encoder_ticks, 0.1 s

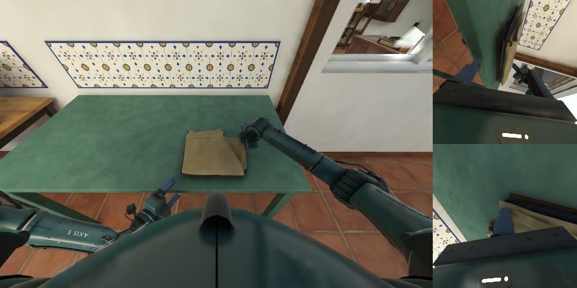R joints 47 24 -58 78 33 -64 -54, 606 -132 852, 50 10 -86, -85 -14 -51, 0. L joints 50 56 -125 117 -69 -64 35, 355 153 855, 86 -46 -23, 20 -12 97, 99. Torso joints 455. Base. Head 0 48. Camera 108 0 1382, 67 0 -74, 0 -100 0
2578,2326,1390,2934,2428,1315,1434,0,2614,2680,629,3383,1260,1324,2444,99,455,0,0,2048,2049,2594

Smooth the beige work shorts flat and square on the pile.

2579,2326,1391,2936,2429,1312,1434,0,2614,2680,629,3383,1260,1324,2444,99,455,0,0,2048,2049,2594
